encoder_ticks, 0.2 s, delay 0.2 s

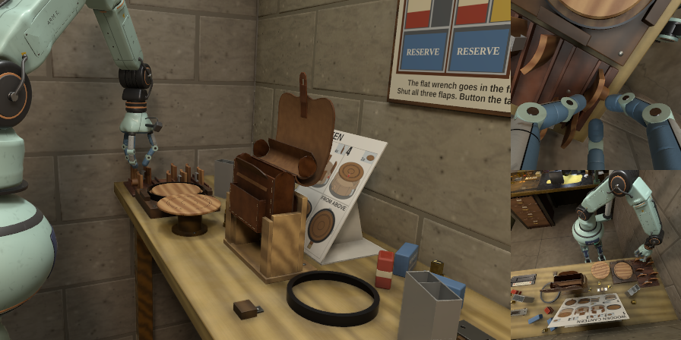R joints -38 34 100 -8 40 -124, 387 313 87, 0 -1 -100, -98 21 0, 25, tips 0 -21 147, 18 10 147, -18 10 147. Torso joints 278. Base. Camera -121 -909 377, 60 77 -23, 79 -61 4
1617,2430,3191,1957,2509,637,25,0,-21,147,18,10,147,-18,10,147,278,0,0,2048

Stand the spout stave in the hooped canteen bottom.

1619,2443,3190,1963,2500,626,20,0,-16,147,15,8,147,-15,8,147,278,0,0,2048
